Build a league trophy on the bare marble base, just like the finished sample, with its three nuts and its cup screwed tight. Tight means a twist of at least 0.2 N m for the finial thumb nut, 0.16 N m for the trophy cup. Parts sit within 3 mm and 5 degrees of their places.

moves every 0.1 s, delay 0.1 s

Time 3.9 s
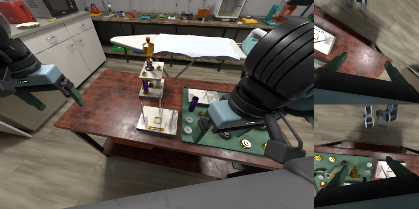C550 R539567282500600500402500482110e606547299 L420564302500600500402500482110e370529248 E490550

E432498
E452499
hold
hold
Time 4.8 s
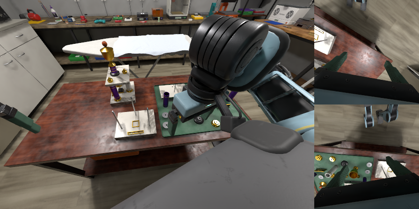C550 R524568290500600500410500456110e583547326 L404564277500600500410500456110e370529211 E474549

R520509520500500500460e547489486
R531514527500500500460e563486476
R538517530500500500470e567489467
R542518529e562496461
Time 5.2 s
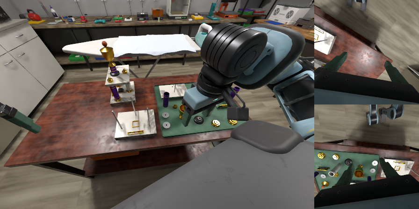C550 R536573301501600500410500456058e607542316 L404564277500600500410500456110e370529211 E474549

R544518527e556498457
R546519524
R547519521501499500500
R548519519
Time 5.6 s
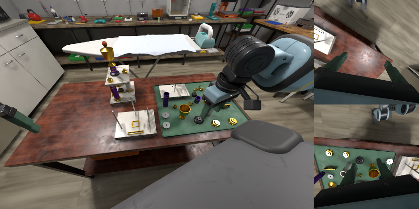C550 R556582312500600500411500455057e630540296 L404564277500600500410500456110e370529211 E474549

R549518518
R549518516
R549519514
R549519514
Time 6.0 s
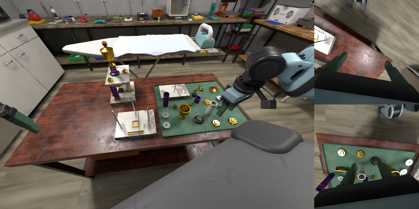C550 R577590319500600500411500455057e641531276 L404564277500600500410500456110e370529211 E474549

R550518514
R550519514e506490476
R547520512e504494482
R532522509
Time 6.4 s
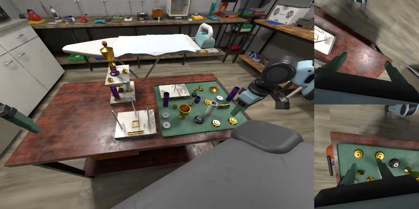C550 R598598325500600500411499455057e644526265 L404564277500600500410500456110e370529211 E474549

R517523505
R506515502
hold
R500500500
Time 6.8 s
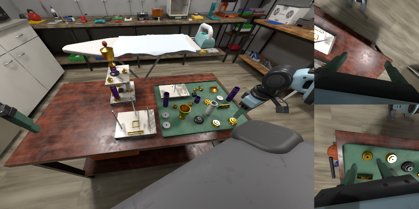C550 R603605326500600500411500455057e644526265 L404564277500600500410500456110e370529211 E474549

hold
R500502500
R499509499
R498517499500499500500
R498526499
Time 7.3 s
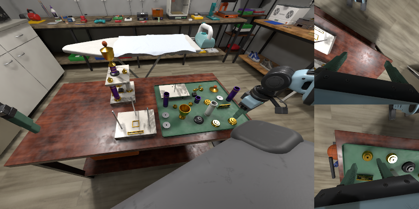C550 R603607326500600500411500455057e643527267 L404564277500600500410500456110e370529211 E474549

R498532499
R499528500
R500520500
R500510500
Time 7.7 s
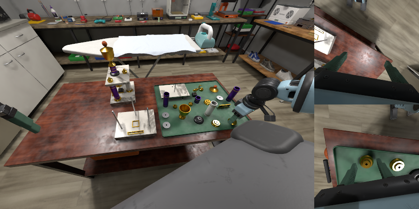C550 R602619326500600500411500454057e642529271 L404564277500600500410500456110e370529211 E474549

hold
hold
R500500500500500499483
hold
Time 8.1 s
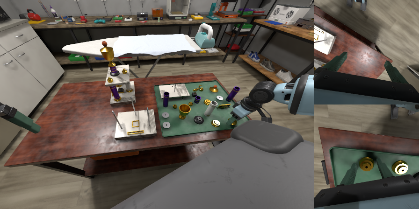C550 R602621326500600500411500454052e642529272 L404564277500600500410500456110e370529211 E474549

R499500500500500500500
hold
R500498500
R500487500
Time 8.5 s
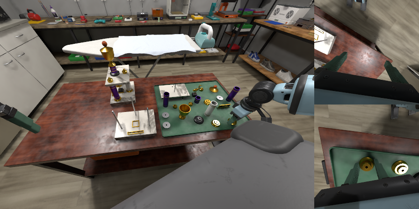C550 R602621326500600500411500454042e642529272 L404564277500600500410500456110e370529211 E474549

R496474499
R482468498e501500496
R467468498500499500500e500506504
R456474497e496510516
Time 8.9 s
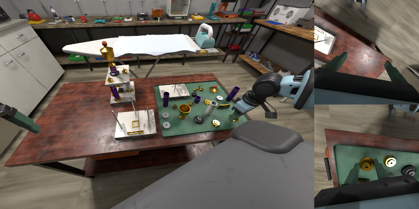C550 R594608325500600500411500454042e643529270 L404564277500600500410500456110e370529211 E474549

R451481495500499500500e492515525
R449484495
R449483496500499500500
R449484495499498500500
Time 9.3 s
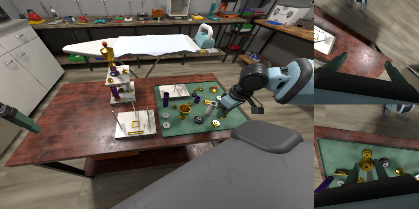C550 R573600323501600501412501453042e638536283 L404565277500600500410500456110e370530211 E474549

R448484495
R449484495500499501500
R449483495500499501500
R449483495499498500500
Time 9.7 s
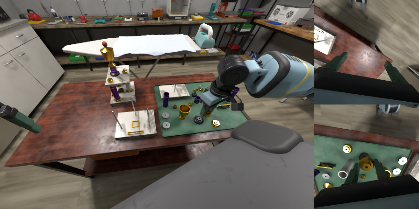C550 R551593321500600500413500451042e624545302 L404565277500600500410500456110e370530211 E474549

R449484495
R449484495500499500500
R449483495e449502533
R449483495500498500500e449490529
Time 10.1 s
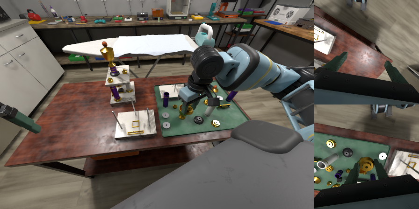C550 R528585319501600500414501449042e602548318 L404564277500600500410500456110e370530211 E474549

R450484495e450481524
R450483495e450479519
R449483495500499501500e449477514
R449483495500498501500e450477510
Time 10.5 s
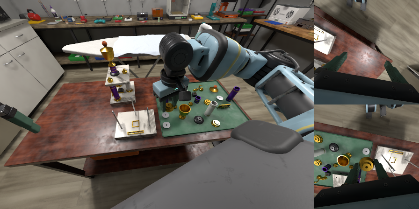C550 R506578317501600500415501447042e580540327 L404565277500600500410500456110e370530211 E474549

R450484495e449481506
R450484495500499500500e449480502
R450483495500498501500e453476498
R449483495e451479494
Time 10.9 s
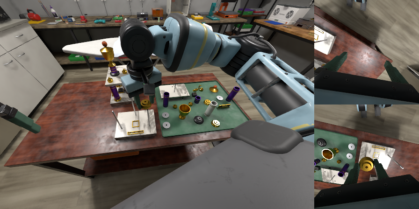C550 R484571314501600500416501446042e558530328 L404564277500600500410500456110e370529211 E474549

R450484495501499500500
R450484495501499500500
R452487496500498501500
R463497497
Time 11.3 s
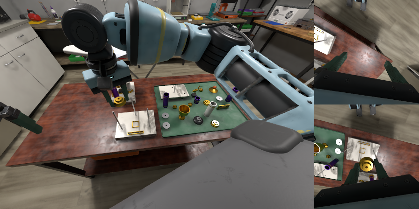C550 R462565312501600500417501444042e536526323 L403566278500600500410500456110e370530211 E474549

R477509498
R489510500
hold
hold
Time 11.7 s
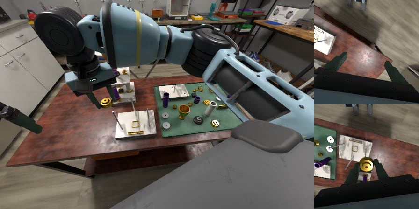C550 R455568312500600500418500443042e530527321 L403566278500600500410500456110e370530211 E474549

hold
R503512500
R505525501
R504528501
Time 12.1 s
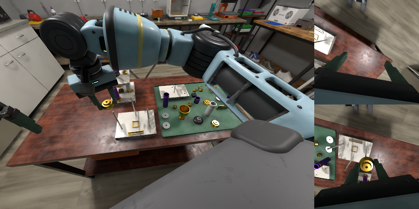C550 R456573312500600500417500444042e531530322 L403566278500600500410500456110e370530211 E474549

R502525501
R500525500
R500524500498500499500
R500523500493500496500
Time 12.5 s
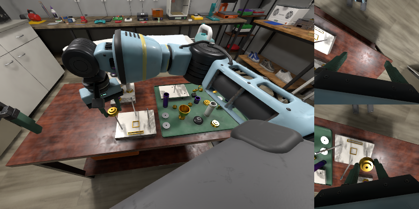C550 R457584312501600499417500443043e532537322 L403566278500600500410500456110e370530211 E474549

R500521500489500493500
R501521500487500491500
R501521500486500490500
R501523500486500490500e480513489
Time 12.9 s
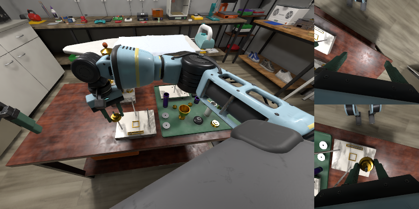C550 R457593312513597480417500444042e526544320 L403566278500600500410500456110e370530211 E474549

R501527501488500491500e480515488
R500536501493500495500e487520490
R501543501498500498500e494520494
R501537501
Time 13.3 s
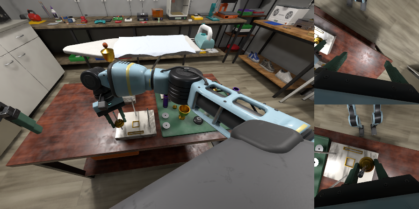C550 R457608312522592468417500444042e520551315 L403566278500600500410500456110e370530211 E474549

R501525501
R500513501
hold
hold
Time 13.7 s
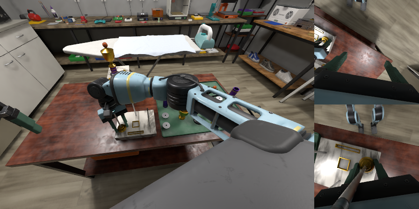C550 R457615312522592468417500444042e520555314 L403566278500600500410500456110e370530211 E474549

R501500501501500500515
hold
hold
hold
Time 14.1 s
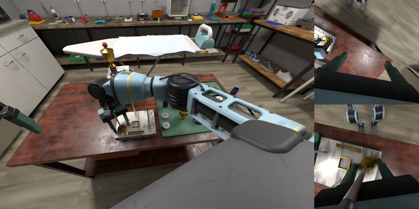C550 R457615312521593469417500444057e520555314 L403566278500600500410500456110e370530211 E474549

R499498499
R499486500
R500471500
R500459500501500501500
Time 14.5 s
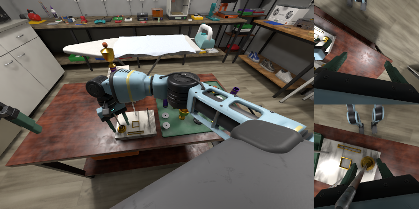C550 R457609312521593469417500444057e520552315 L403566278500600500410500456110e370530211 E474549

R500453500503500502500
R500462500508500505500
R500475500512500509500e519480512
R500482500514500510500
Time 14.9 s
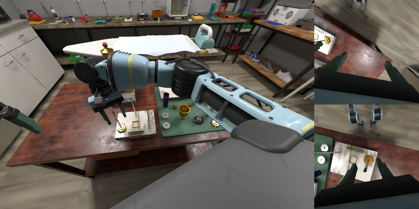C550 R457593312514597480417500444057e526542320 L403566278500600500410500456110e370530211 E474549

R500483500515500510500
R499485500513500509500
R499486500509500507500
R500480500505500504500
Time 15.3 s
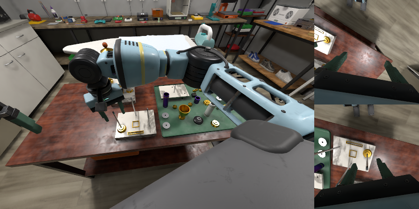C550 R457586312500600499417500444057e532537323 L403566278500600500410500456110e370530211 E474549

R501470500
R504459501
R510455504e506474500
R526468511
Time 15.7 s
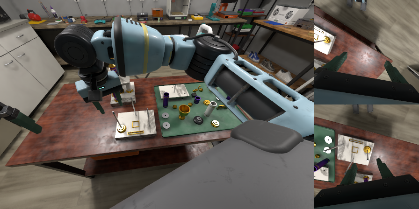C550 R459570313499600501417500444057e534528323 L403566278500600500410500456110e370530211 E474549

R542487516
R549504520
R549514520
R548518519e548510506
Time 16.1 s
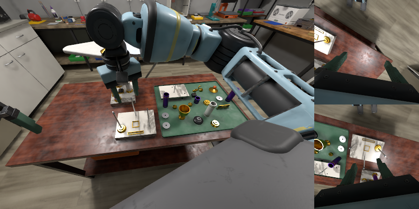C550 R479569321499600501417500444057e554530327 L403566277500600500410500456110e370530211 E474549

R548518519
R549518520
R549519520
R548518520
